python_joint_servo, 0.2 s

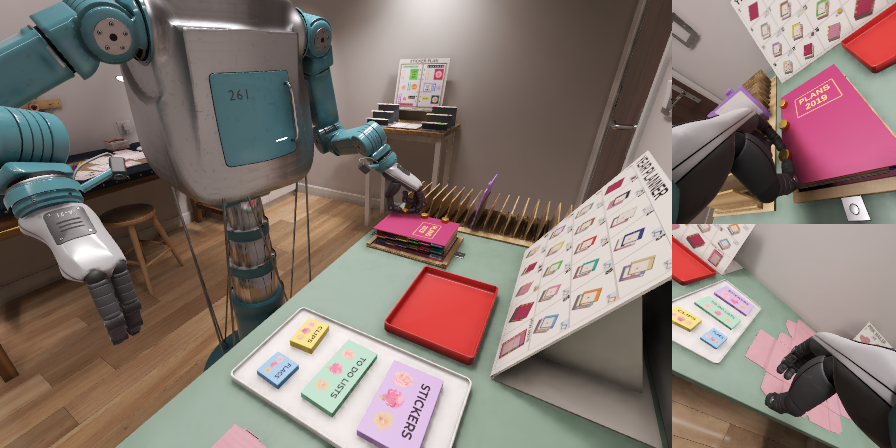R joints -16 63 10 122 46 -60 29, 396 -404 163, 0 0 -100, 100 0 0, 33, tips 15 23 124, 21 71 125, 4 71 125. L joints -10 21 -16 125 -14 -84 55, 353 274 51, 0 0 -100, -84 -54 0, 7, tips 17 -31 106, 18 -62 108, 7 -45 63. Torso joints 387. Base. Camera 794 -447 427, -63 64 -44, 72 69 -2
right.servo_j([-0.275, 1.104, 0.167, 2.137, 0.797, -1.051, 0.498])
right.gripper.move(0.033)
right.move_thumb(0.015, 0.023, 0.124)
right.move_index(0.021, 0.071, 0.125)
right.move_middle(0.004, 0.071, 0.125)
left.servo_j([-0.169, 0.367, -0.276, 2.174, -0.251, -1.461, 0.969])
left.gripper.move(0.007)
left.move_thumb(0.017, -0.031, 0.106)
left.move_index(0.018, -0.062, 0.108)
left.move_middle(0.007, -0.045, 0.063)
torso.move(0.387)
base.move(0.000, 0.000, 0.000)

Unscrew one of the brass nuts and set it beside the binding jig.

right.servo_j([-0.276, 1.104, 0.168, 2.136, 0.798, -1.051, 0.498])
right.move_thumb(0.015, 0.022, 0.124)
right.move_middle(0.004, 0.072, 0.126)
left.servo_j([-0.205, 0.651, -0.273, 2.186, 0.117, -1.157, 0.690])
left.gripper.move(0.012)
left.move_thumb(0.016, -0.027, 0.106)
left.move_index(0.017, -0.066, 0.108)
